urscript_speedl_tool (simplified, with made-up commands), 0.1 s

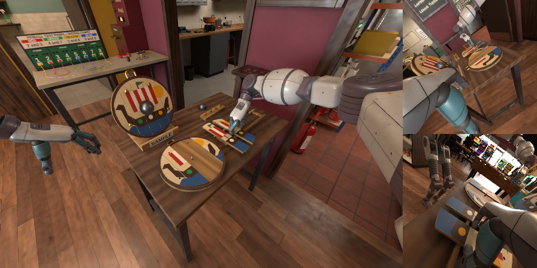R 194 539 654, 0 100 0, -71 0 -70, 28, tips 24 24 135, 24 92 136, 9 54 81. L -439 413 345, 0 100 0, -77 0 -64, 119, tips 21 14 152, 30 -130 154, 6 -130 154. Base. Head -23 41. Camera 1383, 0 65 76, 100 0 0

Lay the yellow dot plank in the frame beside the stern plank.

right: speedl(in_tool([0.000, -0.001, -0.122, 0.00, 0.00, 0.00]), a=5)
right: rq_move(226)
right: set_thumb([0.000, 0.000, 0.000])
right: set_index([0.000, 0.000, 0.000])
right: set_middle([0.000, 0.000, 0.000])
left: speedl(in_tool([0.000, 0.000, 0.000, 0.00, 0.00, 0.00]), a=5)
left: rq_move(0)
left: set_thumb([0.000, 0.000, 0.000])
left: set_index([0.000, 0.000, 0.000])
left: set_middle([0.000, 0.000, 0.000])
set_base([0.000, 0.000, 0.00])
set_head([0.00, 0.00])
